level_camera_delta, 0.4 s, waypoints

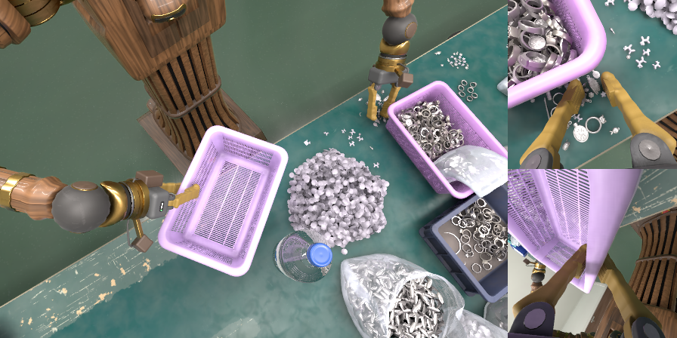R -130 560 134, 56 77 31, -80 40 45, 2. L 344 677 380, 3 79 -61, -95 -17 -27, 26. Camera 698, 0 95 31, 100 0 0

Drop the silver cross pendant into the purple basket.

R500500500500500500498 L490503510500496501499
